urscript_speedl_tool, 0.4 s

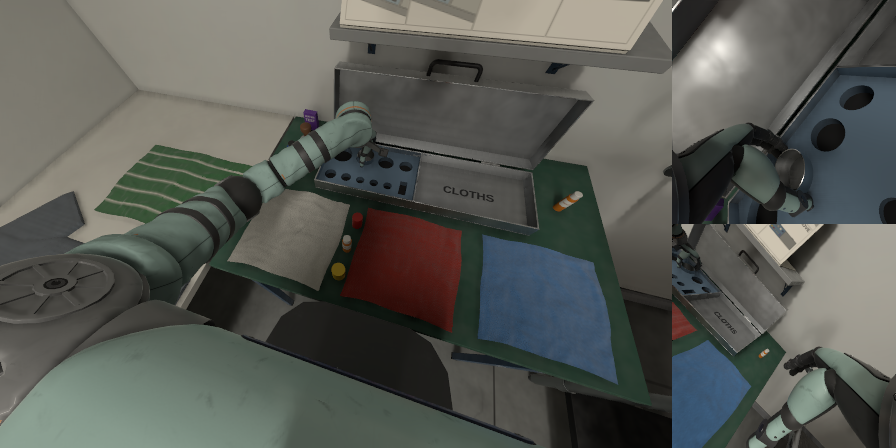R 507 219 22, 0 100 0, 29 0 96, 81, tips 13 -10 103, 18 89 104, 3 90 105. L 71 503 503, -2 100 1, -39 1 -92, 58, tips 13 -4 105, 18 -75 105, 4 -74 105. Base. Head 17 54. Camera 542, -4 88 47, 100 4 0

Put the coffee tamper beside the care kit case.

speedl(in_tool([0.000, 0.000, 0.000, 0.00, 0.00, 0.00]), a=5) # right
rq_move(0) # right
set_thumb([0.000, 0.000, 0.000]) # right
set_index([0.000, 0.000, 0.000]) # right
set_middle([0.000, 0.000, 0.000]) # right
speedl(in_tool([-0.016, 0.001, -0.103, -0.02, 0.04, 0.00]), a=5) # left
rq_move(71) # left
set_thumb([0.000, 0.000, 0.000]) # left
set_index([0.000, 0.000, 0.000]) # left
set_middle([0.000, 0.000, 0.000]) # left
set_base([0.000, 0.000, 0.000])
set_head([0.00, 0.00])
